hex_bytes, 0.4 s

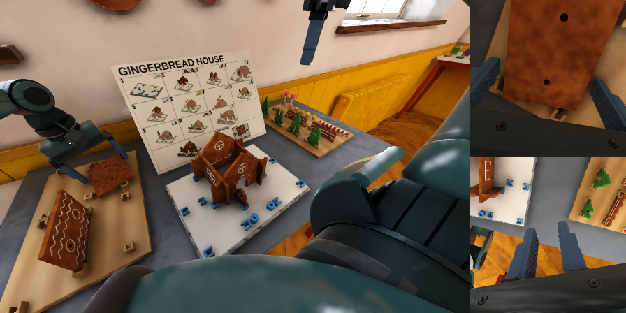R 159 72 398, 0 100 0, 47 1 88, 24. L -378 328 315, 14 99 7, -69 15 -71, 105. Base. Head -32 43. Camera 364, 0 68 73, 100 0 0

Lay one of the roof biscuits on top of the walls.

800800800800800800C827FE8048208008008002D7800800800800800
